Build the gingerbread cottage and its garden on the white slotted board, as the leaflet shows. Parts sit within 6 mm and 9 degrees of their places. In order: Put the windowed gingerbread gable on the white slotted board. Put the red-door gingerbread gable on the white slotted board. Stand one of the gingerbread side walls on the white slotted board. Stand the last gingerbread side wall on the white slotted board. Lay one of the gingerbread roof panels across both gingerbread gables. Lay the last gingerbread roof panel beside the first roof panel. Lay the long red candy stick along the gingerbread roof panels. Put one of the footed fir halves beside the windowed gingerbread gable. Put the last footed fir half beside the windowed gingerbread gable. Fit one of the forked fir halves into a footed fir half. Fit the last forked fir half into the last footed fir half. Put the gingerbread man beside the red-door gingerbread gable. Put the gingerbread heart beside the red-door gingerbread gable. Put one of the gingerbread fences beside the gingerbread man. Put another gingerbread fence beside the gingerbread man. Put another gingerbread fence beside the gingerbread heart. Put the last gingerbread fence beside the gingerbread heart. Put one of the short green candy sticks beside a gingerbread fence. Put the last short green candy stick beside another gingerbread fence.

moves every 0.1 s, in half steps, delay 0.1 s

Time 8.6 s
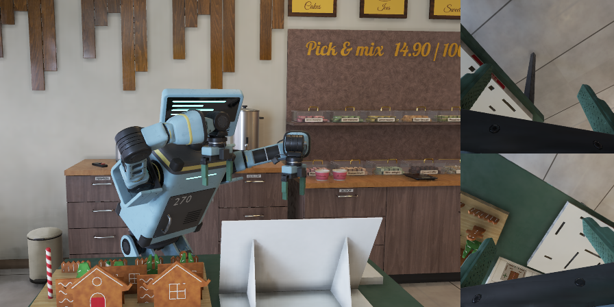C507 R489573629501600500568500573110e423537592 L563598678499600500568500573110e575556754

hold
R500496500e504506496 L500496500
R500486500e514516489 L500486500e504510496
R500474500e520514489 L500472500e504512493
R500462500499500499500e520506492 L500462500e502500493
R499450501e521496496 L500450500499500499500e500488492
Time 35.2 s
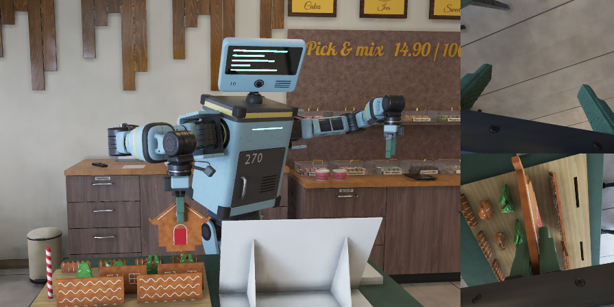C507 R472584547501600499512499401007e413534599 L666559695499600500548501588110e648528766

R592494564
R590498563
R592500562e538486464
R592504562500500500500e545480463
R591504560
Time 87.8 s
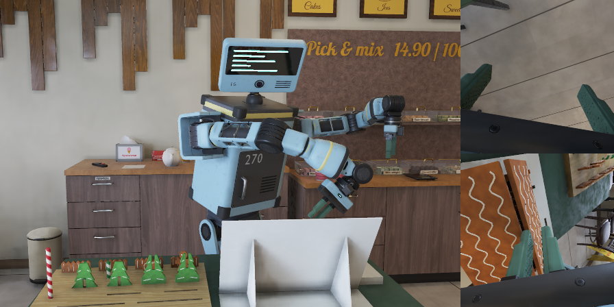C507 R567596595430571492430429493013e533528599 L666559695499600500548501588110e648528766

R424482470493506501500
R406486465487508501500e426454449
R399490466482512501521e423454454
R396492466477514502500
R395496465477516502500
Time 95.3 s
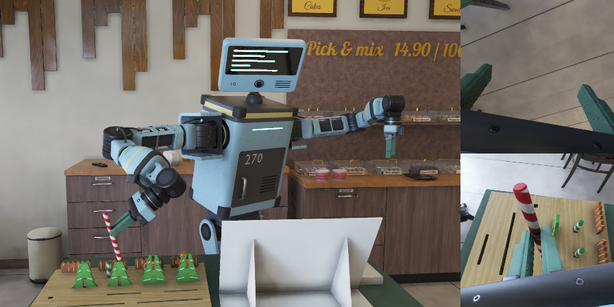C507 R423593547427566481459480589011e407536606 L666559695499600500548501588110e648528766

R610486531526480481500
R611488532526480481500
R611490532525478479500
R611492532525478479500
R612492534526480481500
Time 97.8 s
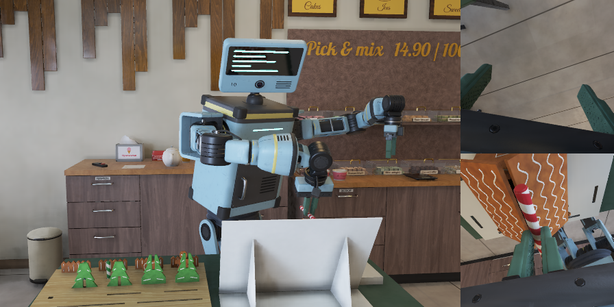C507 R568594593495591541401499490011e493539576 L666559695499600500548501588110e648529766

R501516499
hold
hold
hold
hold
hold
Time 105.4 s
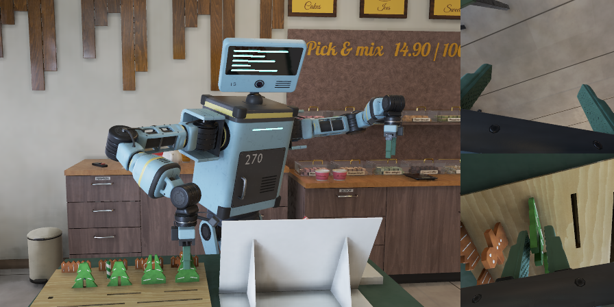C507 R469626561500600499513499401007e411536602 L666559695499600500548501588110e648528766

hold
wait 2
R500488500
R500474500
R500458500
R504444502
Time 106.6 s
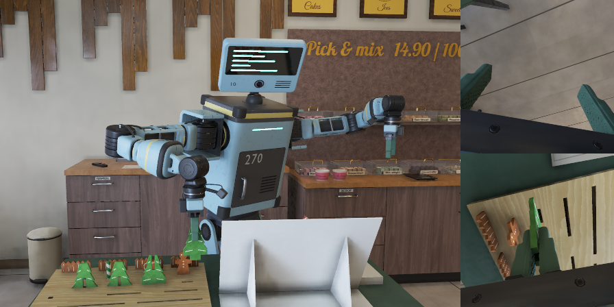C507 R478600564500600499512499401007e412534601 L666559695499600500548501588110e648528766

R579432516
R583438518
R587444519
R593450519500502500500e573488447
R596456519
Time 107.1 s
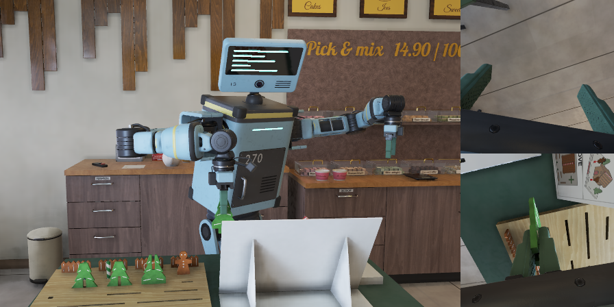C507 R501582569500600499512499401007e428533587 L666559695499600500548501588110e648528766

R596462519
R600468521
R603476521
R603484521e598484470
R604492522
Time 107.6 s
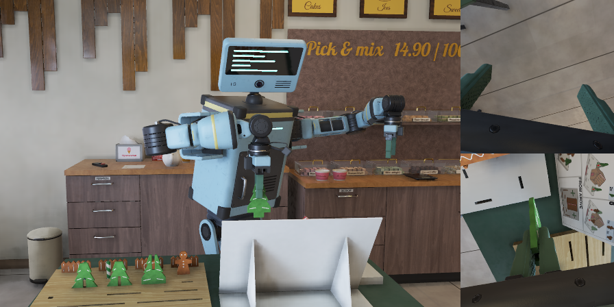C507 R529573575500600499511500401007e455530576 L666559695499600500548501588110e648529766

R604498522
R604504522499502499500
R603514521
R601524522
R600530521
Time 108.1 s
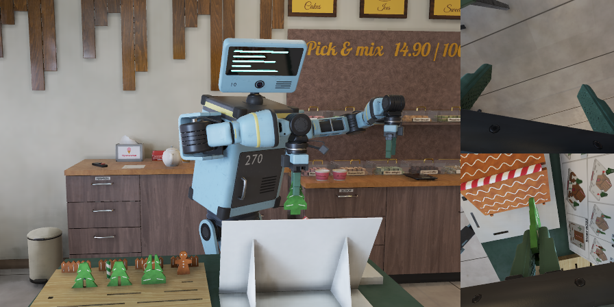C507 R557575581500600499510500401007e484530574 L666559695499600500548501588110e648529766

R599536519
R596544519e589512523
R590552519
R587556519
R583568518500502497500
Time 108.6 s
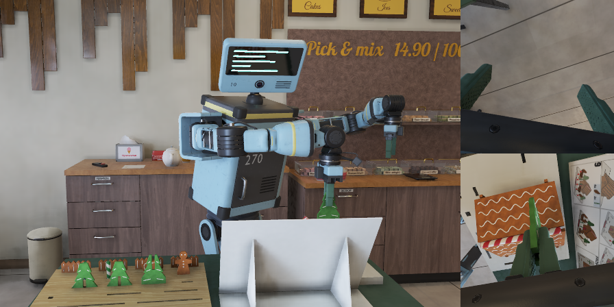C507 R584586587500600500510500401007e509534581 L666559695499600500548501588110e648529766

R579572513
R569580512
R561584511
R539586507
R520580503
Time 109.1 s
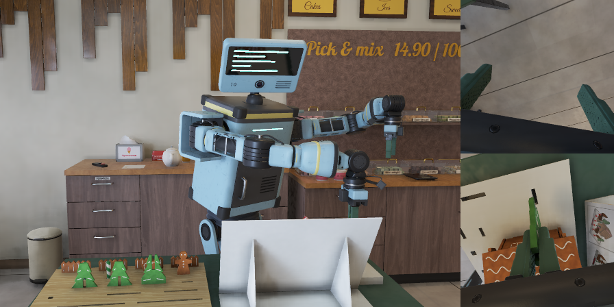C507 R603607591500600500509500400007e526546593 L666559695499600500548501588110e648529766

R506560497
R500538497500500500500
R500518500
R500506500
hold
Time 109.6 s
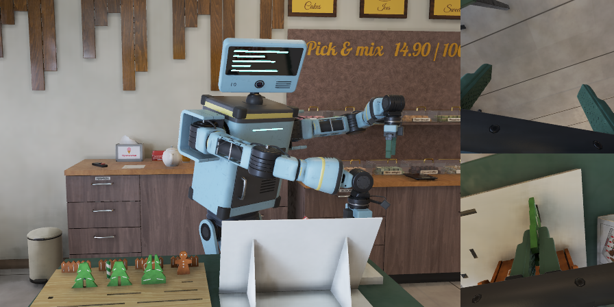C507 R605619592500600500509500400007e528551596 L666559695499600500548501588110e648529766

hold
R499502499
R500504500
R500508500
R500510500
R500510500
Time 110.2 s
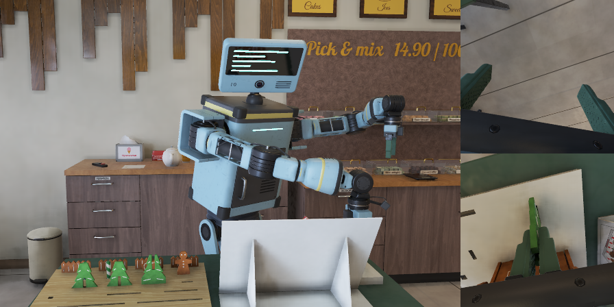C507 R605620591500600500509500400007e528551596 L666559695499600500548501588110e648529766

R500510500
R500512500
R500512500
R500510500
R500510500
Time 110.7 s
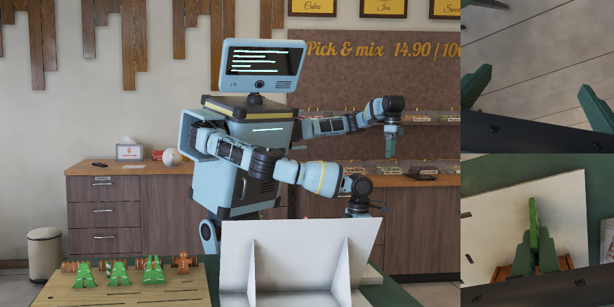C507 R605623591500600500509500400007e529553597 L666559695499600500548501588110e648529766

R500512500
R500510500500500500509
hold
R500500500
hold
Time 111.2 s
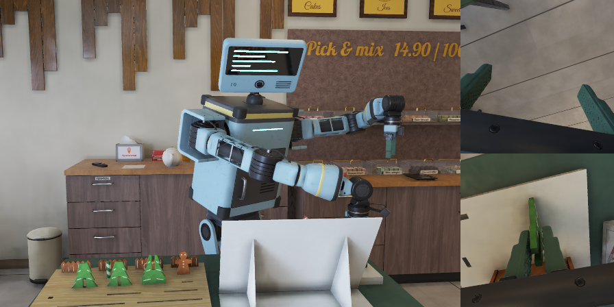C507 R605625591500600500509500400016e529554597 L666559695499600500548501588110e648529766

hold
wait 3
R500486500
R500470500
R500446500
R496430498
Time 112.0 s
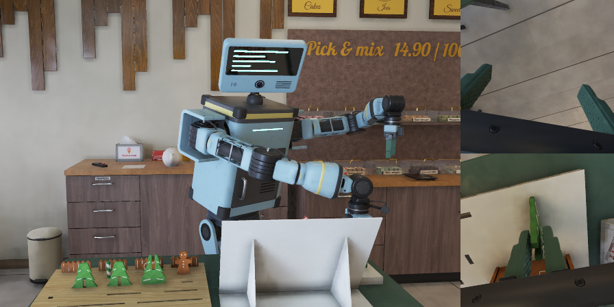C507 R605621591500600500509500400016e528551595 L666559695499600500548501588110e648529766

R483430497
R466440494
R440444486
R417448482500500500512
R404454481
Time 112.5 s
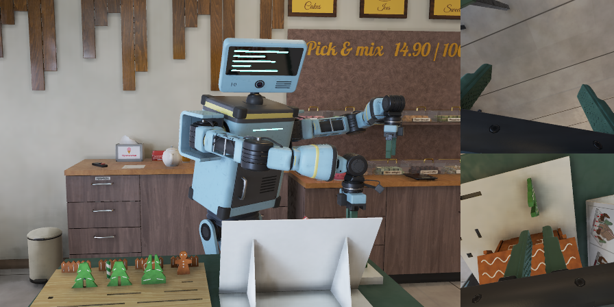C507 R594603589501600499509499400016e514542584 L666559695499600500548501588110e648529766

R401458481
R401464481
R399468481501498501500
R396472481
R394476479
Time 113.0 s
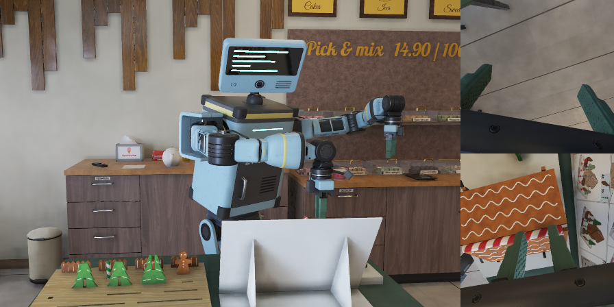C507 R567592584501600499510499401028e486537574 L666559695499600500548501588110e648529766

R394480479
R393484478
R394488479
R393490478501498501500
R393492478e395490523
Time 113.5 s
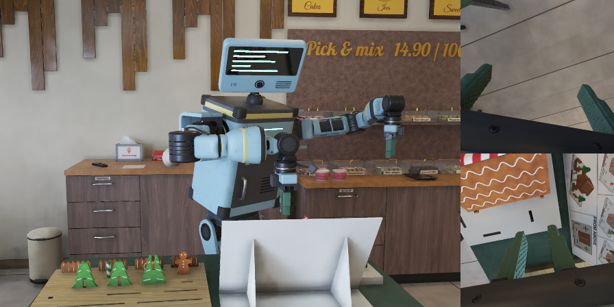C507 R538587578501600499510499401028e457535575 L666559695499600500548501588110e648529766

R393496481
R393500481
R393504478
R393506478
R394508479
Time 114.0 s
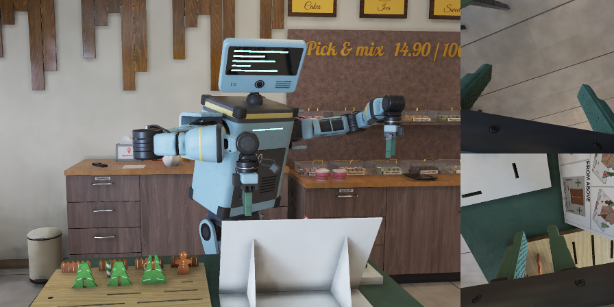C507 R508587571501600500511500401028e429535587 L666559695499600500548501588110e648529766

R396512481499498501500
R396516481
R397520479
R396524478
R397528479e450500561
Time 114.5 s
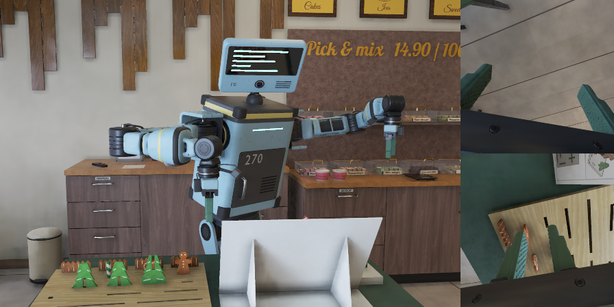C507 R480592565501600499512499401028e409534604 L666559695499600500548501588110e648529766

R397534479e458502560
R401538481500498500500e468500550
R403542482
R416542481
R430552487
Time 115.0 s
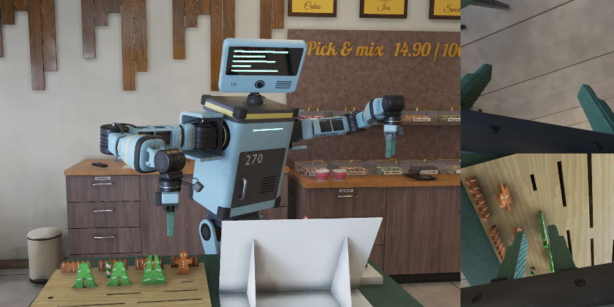C507 R452602560501600499513499401028e400533617 L666558695499600499548501588110e648528766

R455540490
R482528495
R494516500
hold
hold
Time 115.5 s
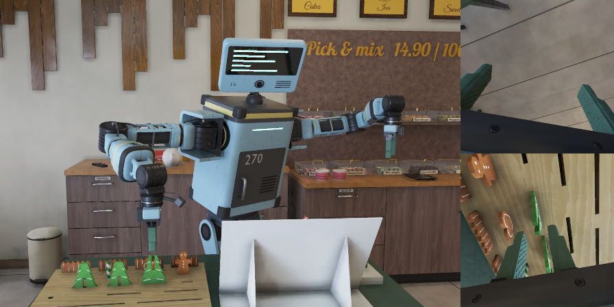C507 R444610558500600499513499401028e399533619 L666559695499600500548501588110e648529766

hold
hold
R501510499
R501524499
R500540500
R500552500e507510487
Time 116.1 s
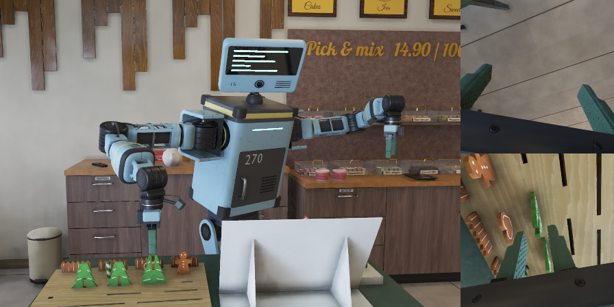C507 R444614558500600499513499401028e400533617 L666559695499600500548501588110e648529766

R500552500
R500544500
R501528499
R501518501
hold
